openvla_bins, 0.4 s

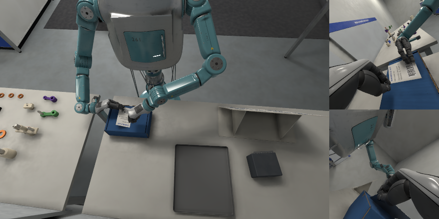R -242 -9 978, 89 26 38, 45 -36 -81, 0, tips 16 40 124, 22 51 126, 4 51 125. L -157 50 916, -16 47 86, 89 -31 34, 0, tips 15 -41 124, 22 -51 125, 4 -49 125. Base. Camera 1791, -5 -44 -90

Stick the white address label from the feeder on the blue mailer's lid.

129 127 129 129 123 130 0 126 118 131 129 135 131 128 131 130 95 134 132 125 141 137 0 128 128 128 128 128 128 128 128 128 128 128 128
